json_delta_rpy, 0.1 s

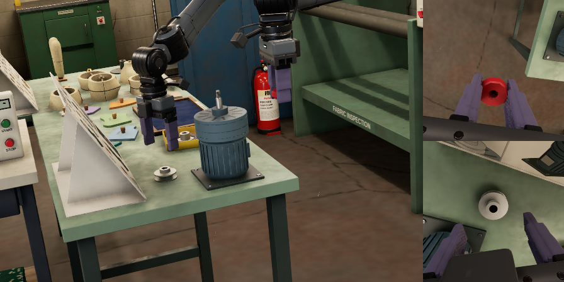R 382 -102 99, 0 0 -100, 23 -97 0, 82. L 261 258 255, 0 0 -100, -29 -96 0, 32. Base. Camera 1122 1438 644, -47 -82 -31, -84 53 -11

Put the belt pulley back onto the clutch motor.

{"right": {"position": {"x": 0.1, "y": 0.0, "z": -8.4}, "rotation": {"roll": 0.0, "pitch": 0.2, "yaw": 0.4}}, "left": {"grip": 0.00}}
